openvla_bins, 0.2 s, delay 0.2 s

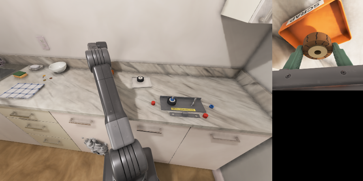R -300 -203 1005, -22 53 82, -77 42 -48, 61. Base. Camera 601, 0 -75 -66

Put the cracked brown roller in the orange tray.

128 128 128 128 128 128 118 128 128 128
